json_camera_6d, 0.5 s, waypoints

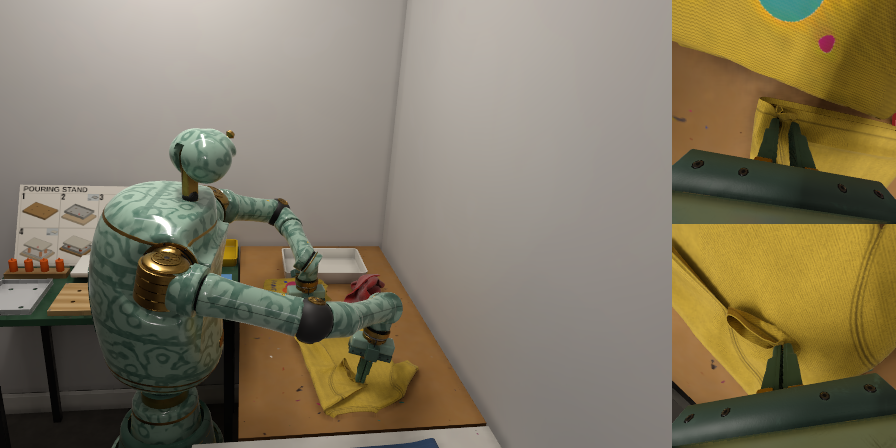R 65 402 1400, -27 92 29, 96 26 8, 2. L -98 306 1648, -7 94 33, 97 -1 25, 15. Base. Camera 878, 7 -94 -34
{"right": {"position": [0.065, 0.402, 1.400], "rotation": [0.001, -0.300, 0.954, 0.963, 0.257, 0.080], "gripper": 0.002}, "left": {"position": [-0.098, 0.306, 1.648], "rotation": [-0.245, -0.338, 0.909, 0.967, -0.015, 0.255], "gripper": 0.015}, "base": [0.000, 0.000, 0.000]}

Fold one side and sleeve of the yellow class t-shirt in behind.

{"right": {"position": [0.065, 0.402, 1.400], "rotation": [0.002, -0.300, 0.954, 0.963, 0.258, 0.079], "gripper": 0.000}, "left": {"position": [-0.099, 0.310, 1.649], "rotation": [-0.245, -0.338, 0.909, 0.967, -0.015, 0.255], "gripper": 0.015}, "base": [0.000, 0.000, 0.000]}
